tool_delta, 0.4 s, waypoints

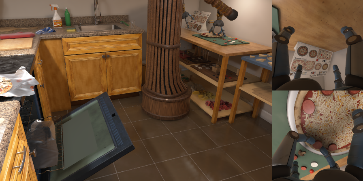R 1000 512 2699, 0 100 -1, 93 1 37, 29, tips 0 -25 163, 136 0 165, 0 24 163, -137 0 165. L 667 407 3018, 36 81 47, -91 41 -2, 195, tips 0 110 179, 110 0 179, 0 -110 179, -110 0 179. Base. Camera 1353, 0 43 90, 100 0 0

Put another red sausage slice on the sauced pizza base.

R500502512499501500501t500499500i500500500m500501500r500500500 L500500500 B500500500
